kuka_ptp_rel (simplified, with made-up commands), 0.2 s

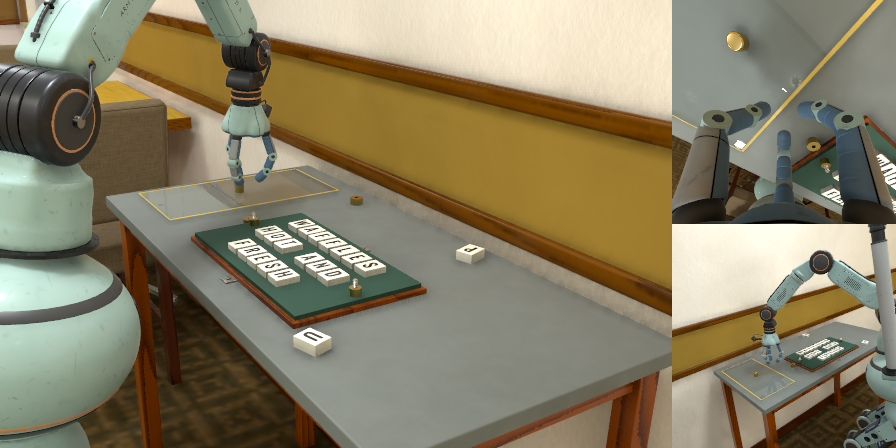R joints -24 36 90 -1 43 119, 481 238 69, 0 6 -100, -10 -99 -6, 36, tips 0 -26 147, 23 13 146, -23 13 146. Torso joints 240. Base. Camera -435 -941 498, 66 67 -34, 71 -71 0

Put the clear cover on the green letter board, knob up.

PTP_REL {A1 -3.61, A2 6.55, A3 -12.34, A4 -3.44, A5 6.76, A6 4.36}
GRIP(36.3)
